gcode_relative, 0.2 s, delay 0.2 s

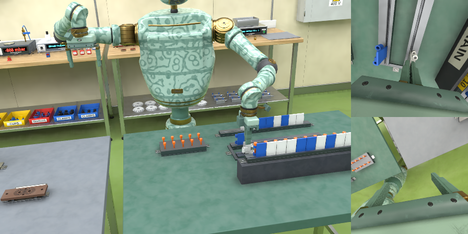R 382 -370 1240, 0 0 -100, 0 -100 0, 110. L 521 306 924, 0 -1 -100, 98 19 0, 3. Camera 1748 113 1590, -91 -7 -41, -6 100 -6

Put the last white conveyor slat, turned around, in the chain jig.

T2 G91 G1 X-0.4 Y-0.1 Z23.1 A0.4 B0.0 C-3.5 S0.0
